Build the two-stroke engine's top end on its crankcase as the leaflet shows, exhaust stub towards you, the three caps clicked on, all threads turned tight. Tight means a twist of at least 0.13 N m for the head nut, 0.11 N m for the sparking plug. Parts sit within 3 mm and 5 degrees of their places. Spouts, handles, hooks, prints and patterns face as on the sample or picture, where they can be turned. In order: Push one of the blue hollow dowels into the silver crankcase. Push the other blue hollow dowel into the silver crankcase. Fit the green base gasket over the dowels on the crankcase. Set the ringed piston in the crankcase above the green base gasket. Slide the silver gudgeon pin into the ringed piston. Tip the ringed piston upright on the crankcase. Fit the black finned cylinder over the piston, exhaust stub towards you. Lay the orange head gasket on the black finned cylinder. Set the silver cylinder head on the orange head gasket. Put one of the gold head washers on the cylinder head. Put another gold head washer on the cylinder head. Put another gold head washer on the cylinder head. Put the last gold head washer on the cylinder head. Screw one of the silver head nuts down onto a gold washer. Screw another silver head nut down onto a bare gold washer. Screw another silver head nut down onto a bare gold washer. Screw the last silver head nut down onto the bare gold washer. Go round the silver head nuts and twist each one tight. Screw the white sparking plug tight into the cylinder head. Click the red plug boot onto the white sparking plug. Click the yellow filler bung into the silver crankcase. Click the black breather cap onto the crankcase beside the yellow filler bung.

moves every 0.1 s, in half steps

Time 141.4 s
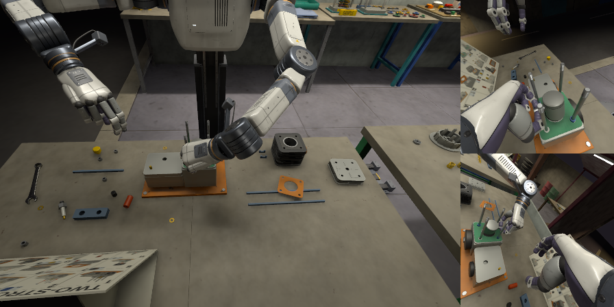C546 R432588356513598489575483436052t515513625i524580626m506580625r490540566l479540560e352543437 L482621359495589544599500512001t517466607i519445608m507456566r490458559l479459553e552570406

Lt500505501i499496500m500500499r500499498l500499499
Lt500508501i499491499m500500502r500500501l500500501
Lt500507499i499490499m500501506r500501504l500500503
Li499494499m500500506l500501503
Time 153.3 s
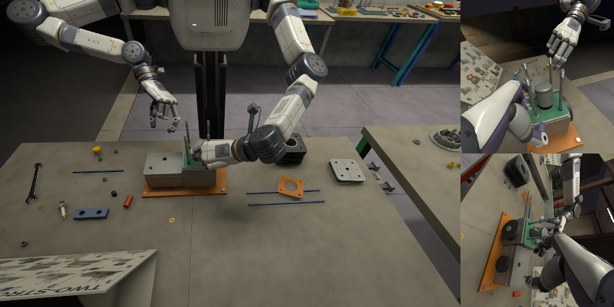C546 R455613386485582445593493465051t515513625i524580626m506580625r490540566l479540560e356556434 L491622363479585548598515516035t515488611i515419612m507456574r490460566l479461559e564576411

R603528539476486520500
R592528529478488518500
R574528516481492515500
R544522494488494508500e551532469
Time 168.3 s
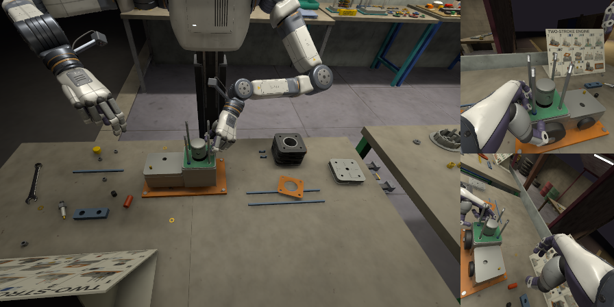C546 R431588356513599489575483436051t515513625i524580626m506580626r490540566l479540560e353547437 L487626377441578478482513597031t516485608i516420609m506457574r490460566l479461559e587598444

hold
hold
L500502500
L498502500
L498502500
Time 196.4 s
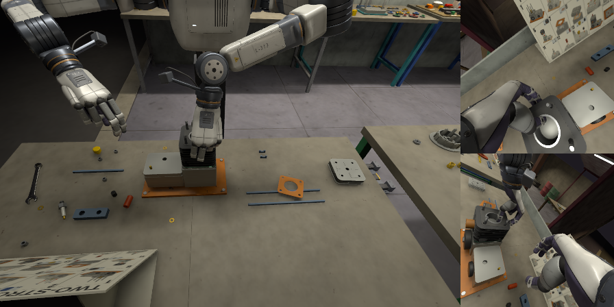C546 R431588355513599489575483436051t515513625i524580626m506580626r490540566l479540560e353546437 L483609359486595528496472596023t516472624i524434626m507434625r490457556l478458551e562531402

L502486502502498500500
L504486503502494500500
L504486501504492501500
L504486501504492501500
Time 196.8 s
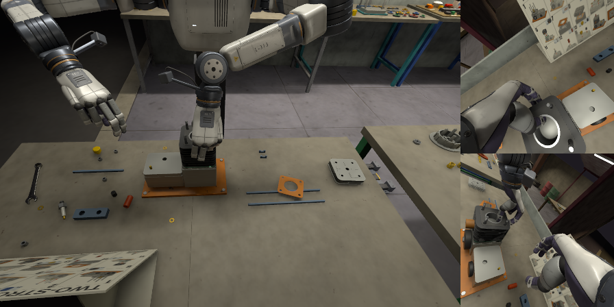C546 R431588355513599489575483436051t515513625i524580626m506580626r490540566l479540560e353546437 L483609359485595527494472596023t515472624i524434626m507434625r490457556l478458551e562531402

hold
hold
L502490500
L502494500
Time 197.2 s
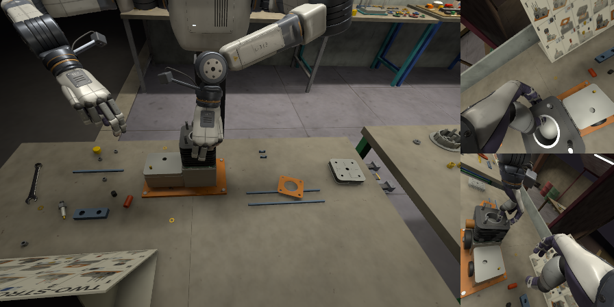C546 R431588355513599489575483436051t515513625i524580626m506580626r490540566l479540560e353546437 L483609359484595527491472596023t515472624i524434625m507434625r490457556l478458551e562531402

L502498502
L502500502
L502502502e498498500
L502506502e498498500
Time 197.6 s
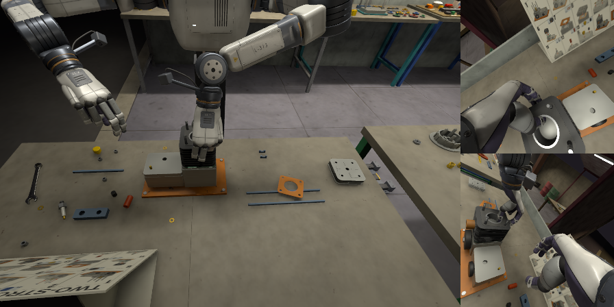C546 R431588355513599489575483436051t515513625i524580626m506580626r490540566l479540560e353546437 L483610359484595526491472596022t515472624i524435625m507434625r490457556l478458551e562531402

L504508503
L504512503504498501500
hold
hold
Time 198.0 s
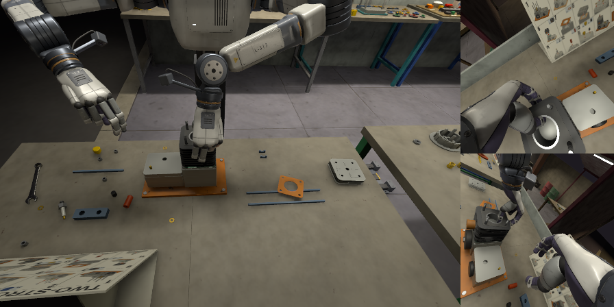C546 R431588356513598489575483436051t515513625i524580626m506580626r490540566l479540560e353546437 L483610359483595526491472596022t515472624i524435625m507434625r490457556l478458551e562531402

L504506503505498497500
L504502503505496493500
L504498503503494492500
L504496503503494492500
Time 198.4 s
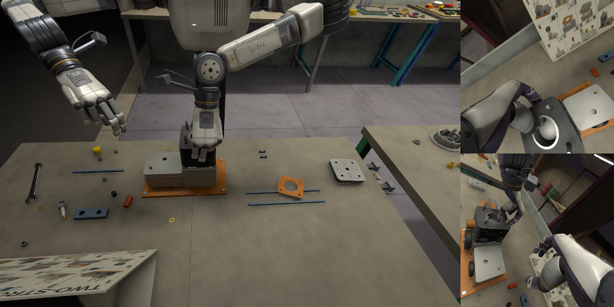C546 R431588356513599489575483436051t515513625i524580626m506580626r490540566l479540560e353546437 L483610359486595526488472595022t514472624i524435625m508434625r490457556l478458551e560530402

hold
L506496501
L506496501502498498500
hold
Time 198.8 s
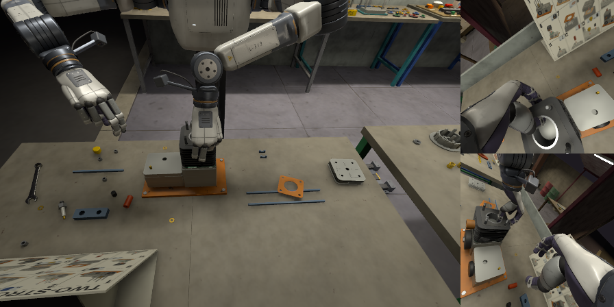C546 R431588355513599489575483436051t515513625i524580626m506580626r490540566l479540560e353546437 L483610359487596526486472595022t514472624i524435625m508434625r490457556l478458551e559530401

hold
L506494501
L506494501503498496500
L504492501503498494500t507461482
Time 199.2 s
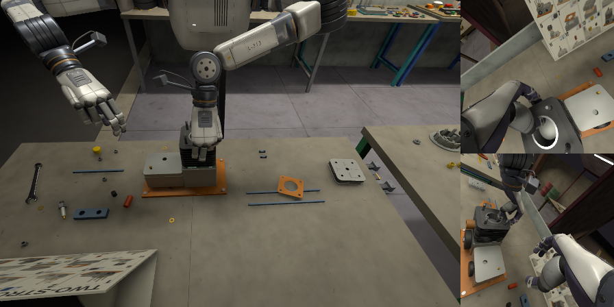C546 R431588355513599489575483436051t515513625i524580626m506580626r490540566l479540560e353546437 L483610359488596526485472595022t514472624i524435625m508434625r490457556l478458551e558529401

L504490501503500494500
L504490501503500496500
hold
L506492501502498498500
hold
Lt508461481
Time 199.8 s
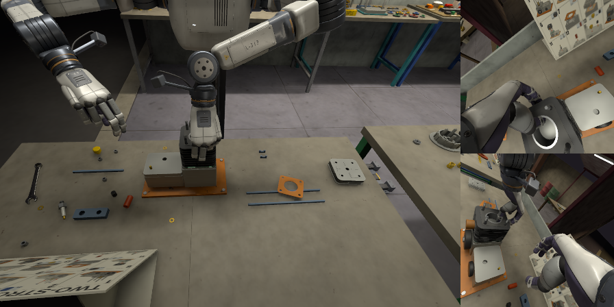C546 R431588355513599489575483436051t515513625i524580626m506580626r490540566l479540560e353546437 L483610359490596527484472595022t514472624i524435625m508433625r490457556l478458551e557529401

L506496501
L506498501
L506502501
L504506501
L504510501
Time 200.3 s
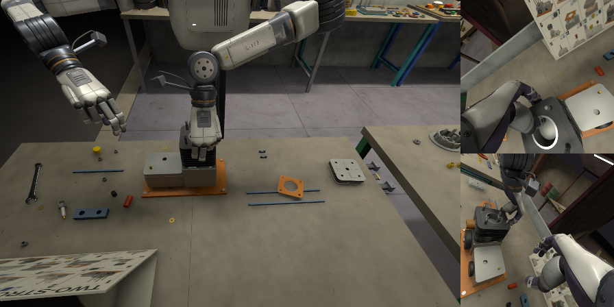C546 R431588356513598489575483436051t515513625i524580626m506580626r490540566l479540560e353546437 L483610359490596526484473595022t514472624i524435625m508434625r490457556l478458551e557529401

L506512501
hold
hold
L506506503499500496500
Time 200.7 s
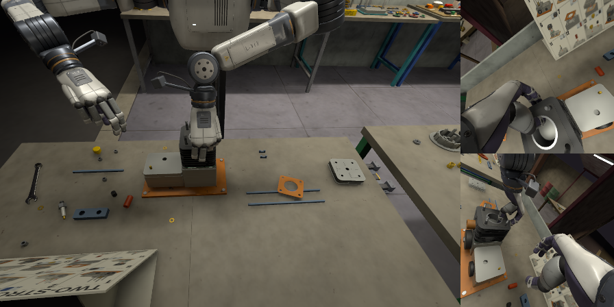C546 R431588356513598489575483436051t515513625i524580626m506580626r490540566l479540560e353546437 L483610359490596526484473595022t514472624i524436625m508434625r490457556l478458551e557530401

L506500503495500493500t509461481
L507498505497500493500
L509496506
L511498506500498498500
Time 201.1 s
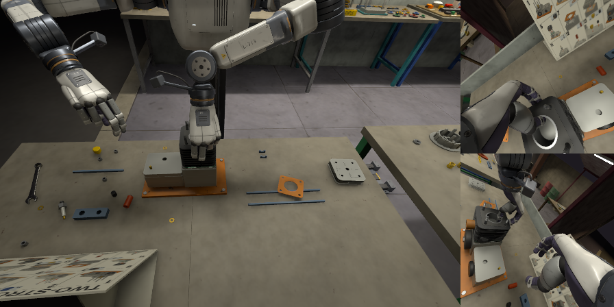C546 R431588355513599489575483436051t515513625i524580626m506580626r490540566l479540560e353546437 L483610359493597524485476596022t515472624i525435625m508434625r490456556l478458551e556529401

L511498506
L511500506
L509504506
L506506503
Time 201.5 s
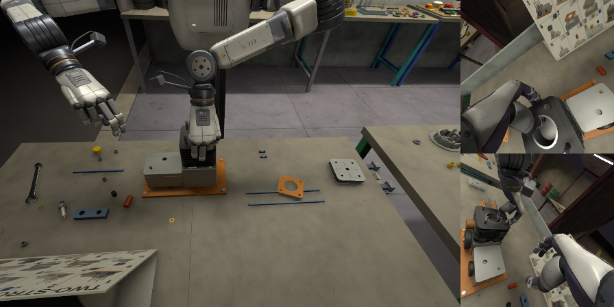C546 R431588355513598489575483436051t515513625i524580626m506580626r490540566l479540560e353546437 L483610359493597523485476596022t515472624i525435625m508434625r490456556l478458551e557529401

L504510501
L502512500
L500512498
hold
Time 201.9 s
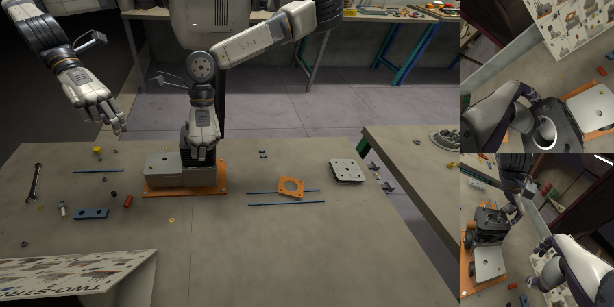C546 R432588356513598489575483436051t515513625i524580626m506580626r490540566l479540560e353546437 L483610359493597523484476596022t514472624i524436625m507435625r490457556l478458550e556529401

hold
R525538495505500493500 L502506500500504500500e502498500
R552576491509500485500 L502500500499510504500e508496501
R567596492512502482500 Lt510460481
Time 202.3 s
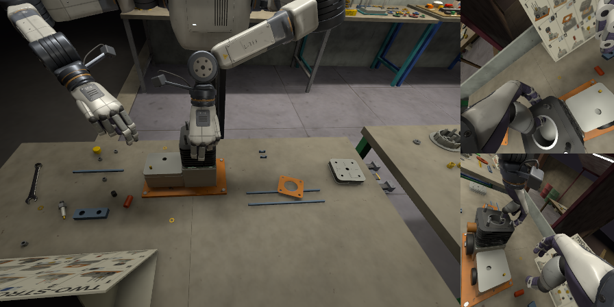C546 R439598355519598493574481436051t515513625i524580626m506580626r490540566l479540560e355549434 L483610359492597523489477597022t515472624i524436625m507435625r490457556l478458550e557529401

R565592492512502482500 L500500500
R564592496512502482500
R562590495509502483500
R559580499507500485500
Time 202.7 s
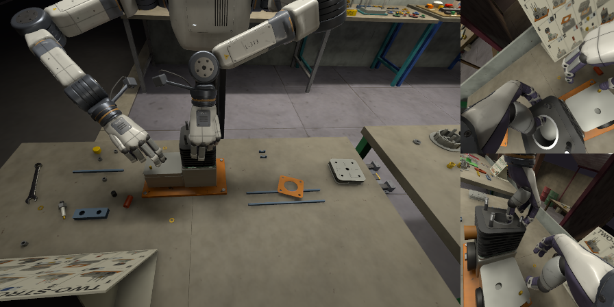C546 R453617354532595500570477433051t515513625i524580626m506580626r490540566l479540560e362560427 L483610359492597523489477597022t515472624i524436625m507435625r490457556l478458550e557529401

R552566504506500489500
R539544509503500492500e521524486
R528522513
R514506511
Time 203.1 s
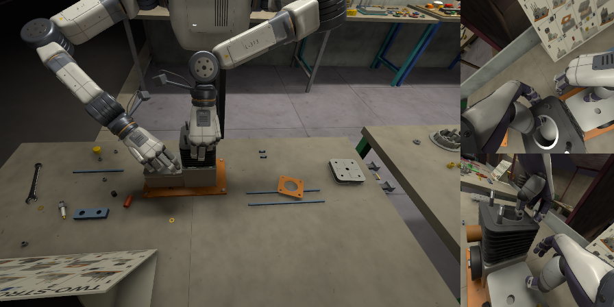C546 R461625356536593503570475433051t515513625i524580626m506580626r490540566l479540560e367566423 L483610359492597523489477597022t515472624i524436625m507435625r490457556l478458550e557529401

R507502507
R501500504
R503500505
hold
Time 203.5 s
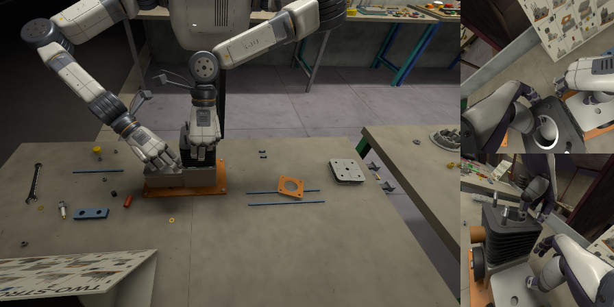C546 R462625357536593502569475433051t515513625i524580625m506580626r490540566l479540560e367566423 L483610359492597523489477597022t515472624i524436625m507435625r490457556l478458550e557529401

R504500503
R503500505
R503500505
R505500507
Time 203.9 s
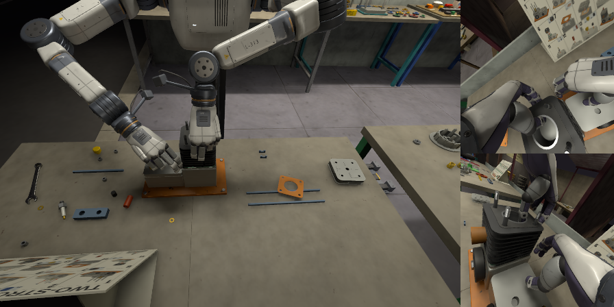C546 R462625358536593502569475432051t515513625i523580625m506580626r490540566l479540560e367566424 L483610359492597523489477597022t515472624i524436625m507435625r490457556l478458550e557529401

hold
Ri502500500
hold
R505500505
Ri503500500
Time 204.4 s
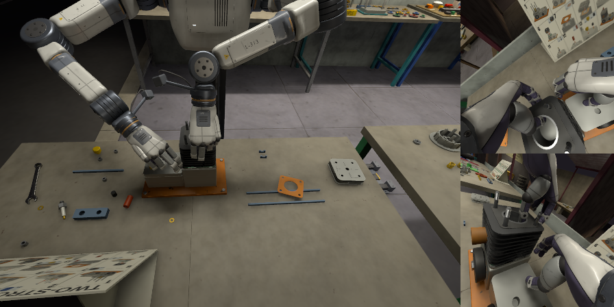C546 R462625358536593502569475432051t515513625i522580625m506580626r490540566l479540560e367566424 L483610359492597523489476597022t515472624i524436625m507435625r490457556l478458550e557529401

hold
hold
Ri503501500 L500498500
L500494500
L500492500
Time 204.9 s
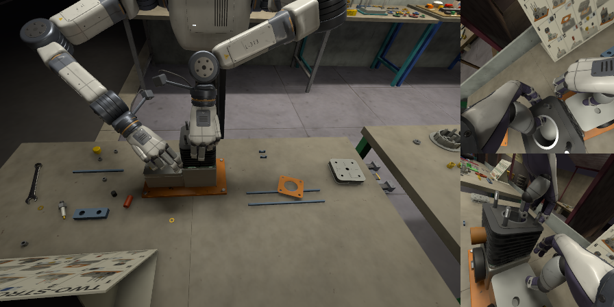C546 R462625358536593502569475432051t515513625i523580625m506580626r490540566l479540560e367566424 L483610359492597523489476597022t515472624i524436625m507435625r490457556l478458550e557528401

Ri503500500 L500490500
hold
L498490498
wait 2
L500492498
R503500505 L500494498
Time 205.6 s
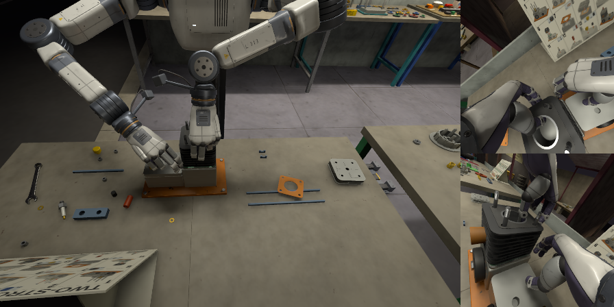C546 R462625358536593502569475432051t515513625i524580625m506580626r490540566l479540560e367566424 L483610359492597523489476597022t515472624i524436625m507435625r490457556l478458550e557528401

hold
R502500502 L500496500
L500498498
R500498502i501501501
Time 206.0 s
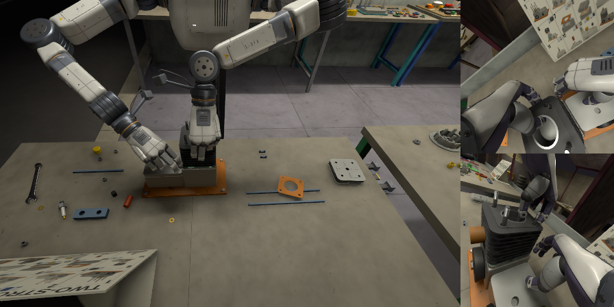C546 R462625357536593502569475432051t515513625i525580625m506580626r490540566l479540560e367566424 L483610359492597523489477597022t515472624i524436625m507435625r490457556l478458550e558528401

R498498500 L500500498
R497500495 L500502498
R495500493500500500500 L500504500
R494500491
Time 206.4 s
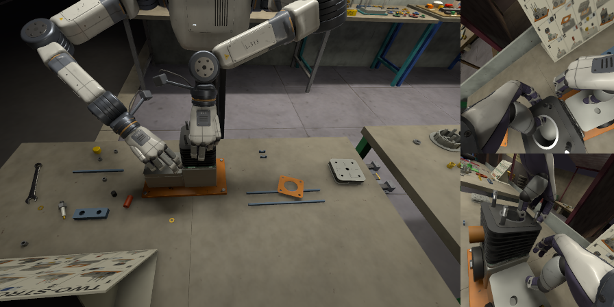C546 R461625357536593502569475432052t515513625i525581626m506580626r490540566l479540560e367566423 L483610359492597522489477597022t515472624i524436625m507435625r490457556l478458550e557529401

R490500488i499499500 L500506500
R492500488 L500508500
R493500493i498499500 L500508500
Ri499500500
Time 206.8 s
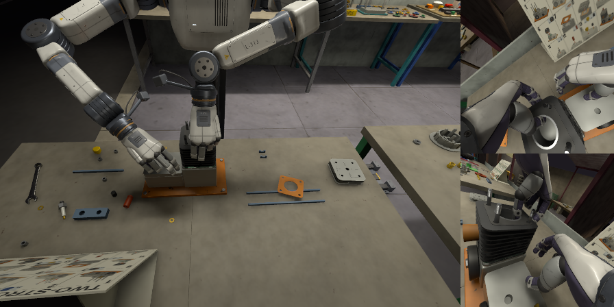C546 R460625355536593502569475432051t515513625i524580626m506580626r490540566l479540560e367566423 L483610359492597522489477597022t515472624i524436625m507435625r490457556l478458550e557529401

Ri500500499
R500502498
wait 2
L500504500502500498500
L498498500
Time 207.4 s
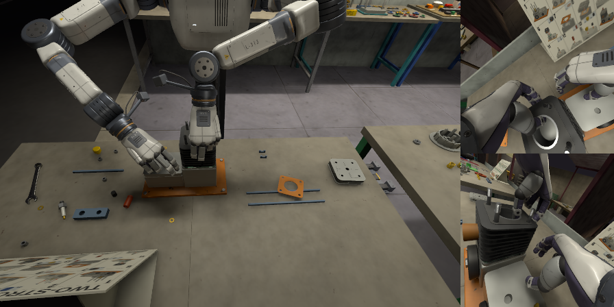C546 R460625355536593502569475432051t515513625i524580625m506580626r490540566l479540560e367567423 L483610359492597523489476597022t515472624i524436625m507435625r490457556l478458550e557529401

L498494500
L498492500501500496500
L496488499499500492500
L494488499498498489500
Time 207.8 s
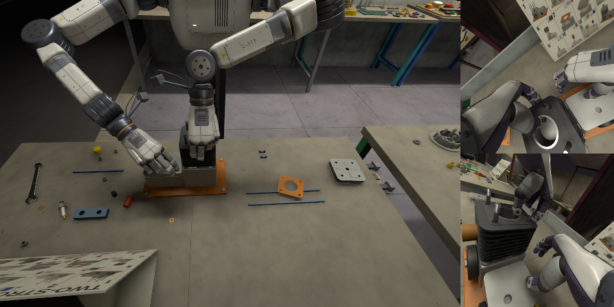C546 R460625355536593502569475432051t515513625i524580625m506580626r490540566l479540560e367567423 L483610359496597523489477597022t515472624i524435625m507435625r490457556l478458550e556528401

L496488499
hold
hold
R503498507 L498490498502500498500
R506500511 L498490498504500499500
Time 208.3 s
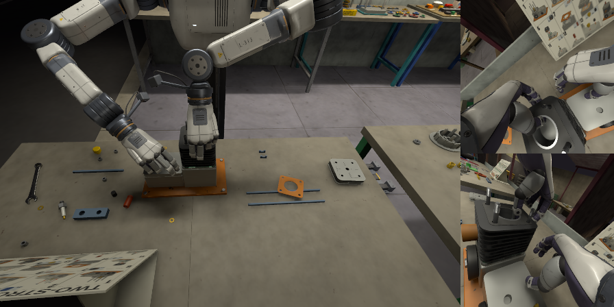C546 R460625355536593502569475432051t515513625i524580625m506580626r490540566l479540560e367566424 L483609359498597523488477597022t515472624i524436625m507435625r490457556l478458550e554528401

R506500509 L498492498
R505500507 L499492496504498501500
R505500507 L499492496504498501500
R505500507 L499492496504498501500
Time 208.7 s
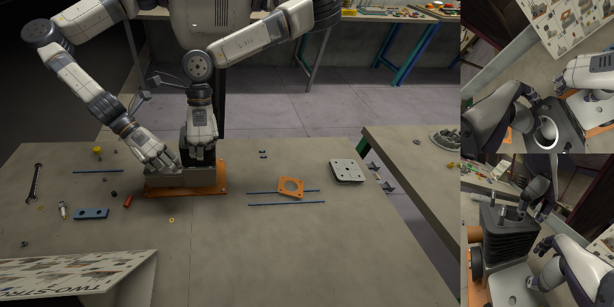C546 R461625356536593502569475432051t515513625i524580625m506580626r490540566l479540560e367566424 L483609359498597525488475596022t515472624i524436625m507435625r490457556l478458550e554528401

R503500505 L499492496504500501500
R503500505
L498492498504498499500
hold
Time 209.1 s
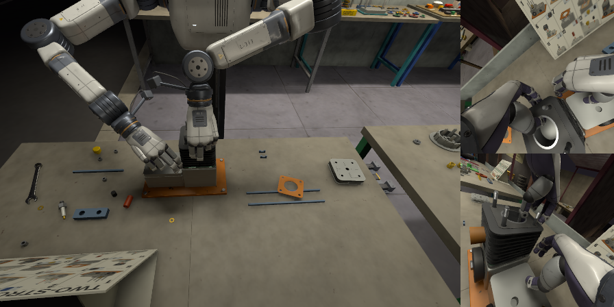C546 R462625357536593502569475432051t515513625i524580625m506580626r490540566l479540560e367566424 L483610359498597526488474596022t515472624i524436625m507435625r490457556l478458550e554529401

hold
L500490498500500502500
L500488498
L500486498500498502500
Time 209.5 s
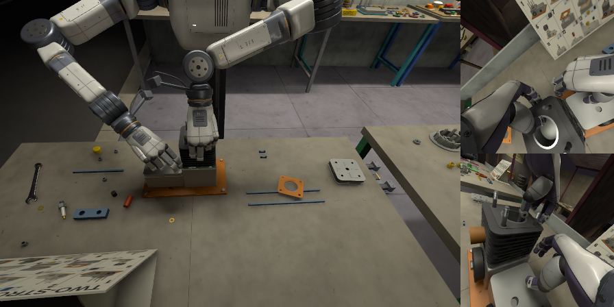C546 R462625357536593502569475432051t515513625i524580625m506580626r490540566l479540560e367566424 L483609359497597526488474596022t515472624i524436625m507435625r490457556l478458550e554529401

R500498502i500500501 L500484498500498502500
L500482498
L500482498500500502500
L500482498t504461482
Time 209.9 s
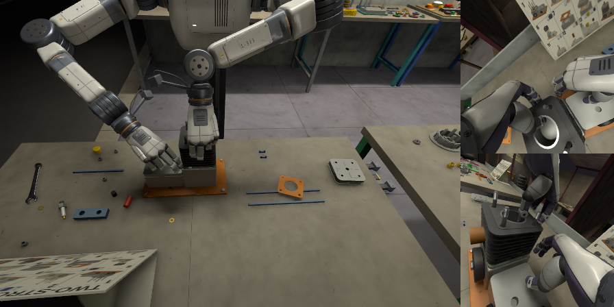C546 R462625357536593502569475432051t515513625i524580626m506580626r490540566l479540560e367566424 L483609359496597525489475596022t515472624i524435625m507435625r490457556l478458550e555528401

L500482498502498502500
hold
Ri500500499
hold
hold
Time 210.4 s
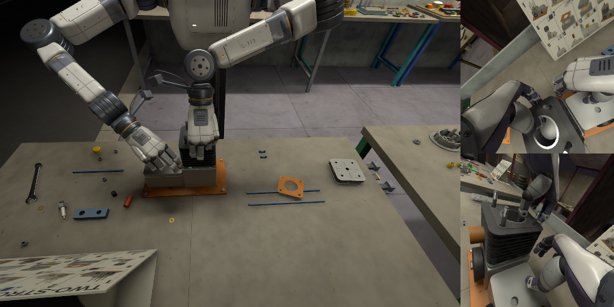C546 R462625357536593502569475432051t515513625i524580625m506580626r490540566l479540560e367566424 L483609359495597525488475596022t514472624i524435625m507434625r490457556l478458550e556528401

R501496504
R501496506
hold
hold
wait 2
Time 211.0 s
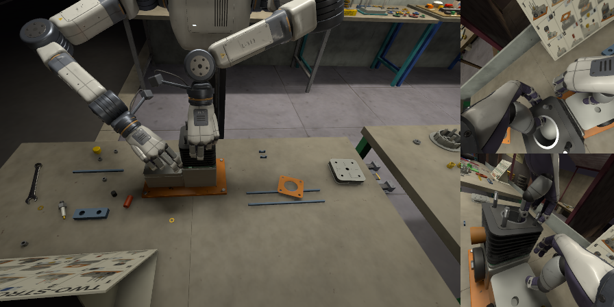C546 R462625358536593502569475432052t515513625i523580625m506580626r490540566l479540560e366566424 L483609359495597525488475596022t514472624i524435625m507435625r490457556l478458550e556528401

R501498506 L501482496504500501500
Ri501499501 L501482496506500503500
R499498506 Le502488502
hold
